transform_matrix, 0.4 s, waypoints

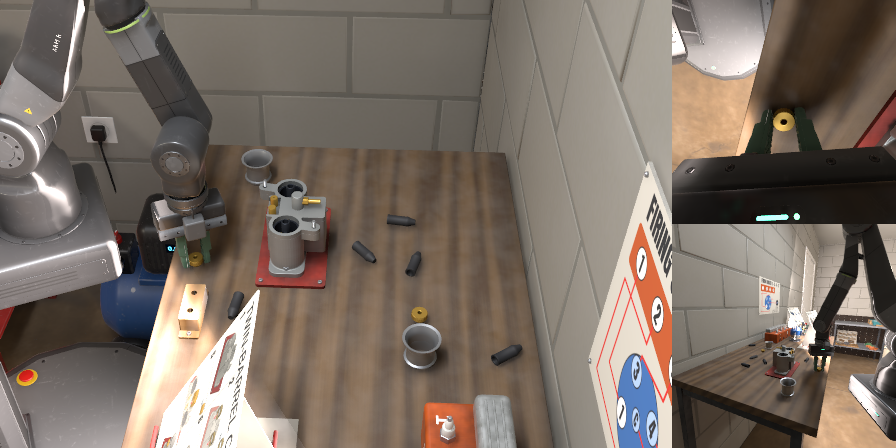R 287 -194 16, 0 0 -100, 100 0 0, 25. Base. Camera 117 -1260 1028, 28 69 -67, 93 -37 0
matrix: 0.001 1.000 -0.003 0.287 1.000 -0.001 0.000 -0.194 0.000 -0.003 -1.000 0.016; gripper: 0.025
base: 0.000 0.000 0.000

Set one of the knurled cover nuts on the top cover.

matrix: -0.025 1.000 -0.005 0.290 1.000 0.025 0.000 -0.194 0.000 -0.005 -1.000 0.024; gripper: 0.000
